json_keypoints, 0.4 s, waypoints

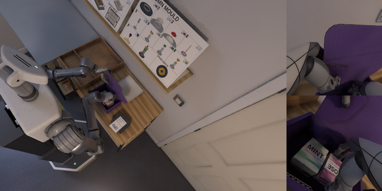R 448 -34 47, 0 -14 -99, 100 0 0, 65, tips 12 9 134, 25 89 135, 7 90 135, -11 46 60. L 524 58 162, -4 -67 -74, -100 5 0, 4, tips 17 -37 131, 25 -57 133, 6 -57 131, -11 -44 67. Base. Camera 127 -466 1400, 39 20 -90, 75 -63 19
{"right": {"points": [447.9, -17.0, 165.6, 406.0, -34.1, 46.7, 490.8, -34.0, 47.0], "thumb": [11.7, 8.6, 134.0], "index": [25.4, 89.4, 135.1], "middle": [7.1, 89.9, 135.1], "ring": [-10.6, 46.5, 60.4]}, "left": {"points": [527.9, 138.4, 251.6, 511.6, 58.8, 162.5, 535.7, 57.5, 162.5], "thumb": [16.6, -36.7, 131.0], "index": [24.6, -57.2, 132.7], "middle": [5.8, -56.9, 131.1], "ring": [-10.7, -43.5, 67.3]}, "base": [0.0, 0.0, 0.000]}

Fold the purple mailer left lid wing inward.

{"right": {"points": [447.7, -17.5, 161.9, 412.8, -34.7, 43.1, 482.7, -34.7, 43.1], "thumb": [12.7, 28.7, 133.0], "index": [24.7, 79.8, 135.4], "middle": [6.1, 81.1, 134.2], "ring": [-10.6, 45.8, 60.7]}, "left": {"points": [529.3, 138.0, 252.2, 515.1, 58.3, 163.1, 535.1, 57.2, 163.1], "thumb": [13.1, -48.3, 128.1], "index": [22.5, -45.2, 131.3], "middle": [5.8, -46.1, 129.7], "ring": [-10.7, -44.5, 63.3]}}
